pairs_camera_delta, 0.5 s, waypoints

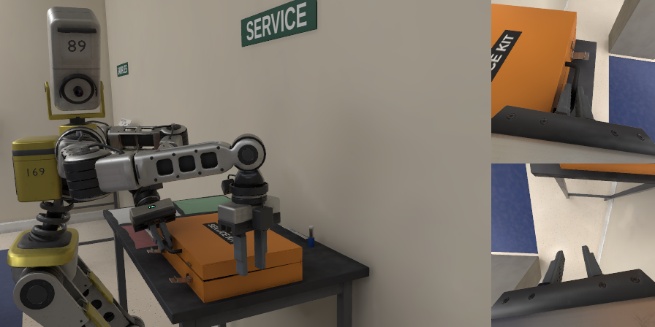R 10 186 829, 3 99 15, 75 -12 65, 34. L -202 208 1142, 43 76 -49, -88 24 -40, 10. Base. Camera 450, -3 -99 -16

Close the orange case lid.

R: position x=+0 y=+0 z=+0 | L: position x=+0 y=+4 z=+0 grip=-3
